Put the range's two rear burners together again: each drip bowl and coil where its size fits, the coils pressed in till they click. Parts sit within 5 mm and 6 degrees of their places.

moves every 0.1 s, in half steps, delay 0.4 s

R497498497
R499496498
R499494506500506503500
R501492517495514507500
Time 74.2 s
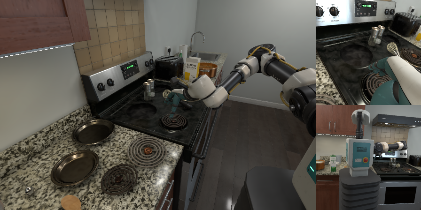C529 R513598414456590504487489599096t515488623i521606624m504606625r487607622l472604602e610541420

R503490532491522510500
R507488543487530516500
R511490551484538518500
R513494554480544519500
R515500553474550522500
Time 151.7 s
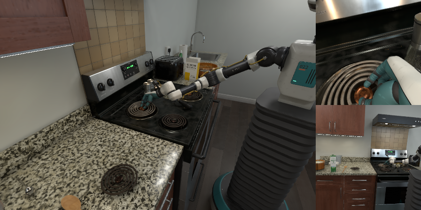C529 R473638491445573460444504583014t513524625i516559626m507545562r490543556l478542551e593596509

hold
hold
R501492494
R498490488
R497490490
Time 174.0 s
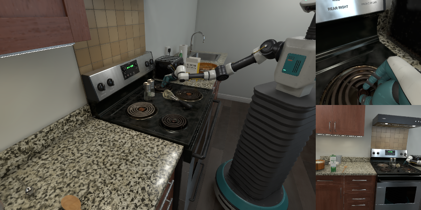C529 R510638583444581483472500596005t514530625i516555626m506545563r490543556l478542551e623600550

R503528497498502494500
R502514499495502494500
R502500499494502492500
R503488497495502494500
R503480495
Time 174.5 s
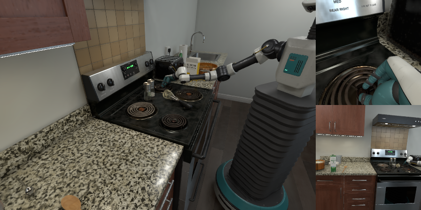C529 R510639583442580485471497596004t516531624i517555626m506545563r490543556l478542551e624601549

R505474493
R506474495
hold
R506474498
hold
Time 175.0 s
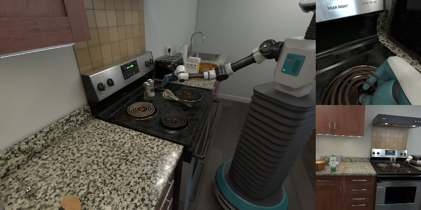C529 R510639583445582483472502596005t514530624i517554626m506545563r490543556l479542551e624600550

hold
R506482498
R506490498t506540481i509460474
R506492498t505532487i506470483m500500502r500499502l500499501
Rt502513497i501491495m500500505r500499504l501498505
Rt501499500i499507499m500498508r500497507l501497506
Rt501497500i499509499m500499508r500498507l500499506
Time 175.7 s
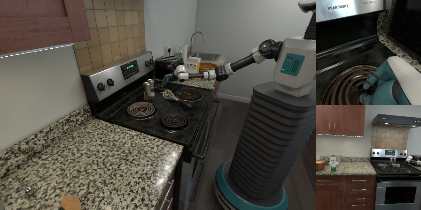C529 R510638583445582483472502596005t514531624i516555626m506545563r490543556l479542551e624600551

Ri499509499l500500504
Ri499505500l500500503
Rm500500502r500500502
R502494499i500499501
R503476497
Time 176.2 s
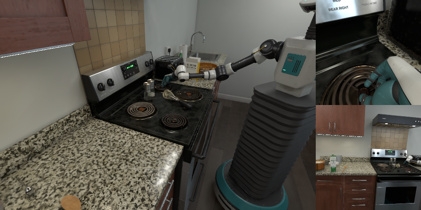C529 R510638583445582482472502596008t515530624i515563625m507543572r490540564l479539558e624600550

R507454496500502500500
R525440490503508503500
R546440480504516507500
R567442468506522511500
R577442462507526512500
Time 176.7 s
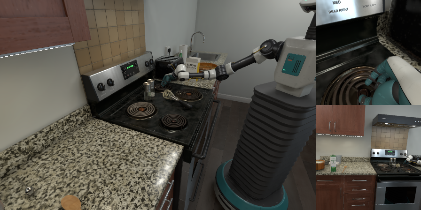C529 R510635583445582482472502596011t515528624i515565626m507543574r490540566l479539560e624600551

R583442459507528512500
R582444461507530512500
R577446462508528509500
R572450464508526509500
R558458470506522508500
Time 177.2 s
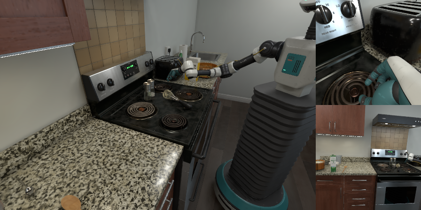C529 R524621577437577496489496599011t515528624i515565626m507543574r490540566l479539560e635600562

R542472478505516506500
R521484488
hold
R502496499500502500500
hold
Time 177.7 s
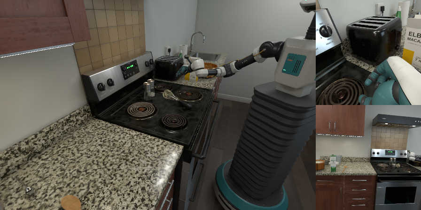C529 R541609570431571516512490599011t515528624i515565626m507543574r490540566l479539560e642600567

hold
hold
hold
hold
hold
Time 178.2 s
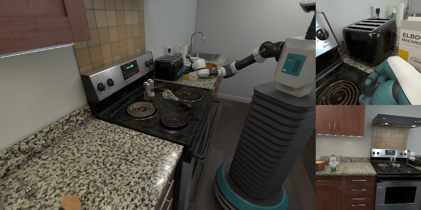C529 R543608570431570518514489598011t515528624i515565626m507543574r490540566l479539560e642602566

hold
hold
hold
hold
hold
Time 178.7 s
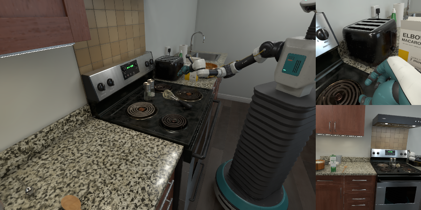C529 R543608570431570518514489598011t515528624i515565626m507543574r490540566l479539560e642602566

hold
hold
hold
hold
hold
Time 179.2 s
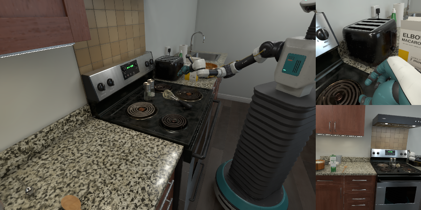C529 R543608570431570518514489598011t515528624i515565626m507543574r490540566l479539560e642602566

done
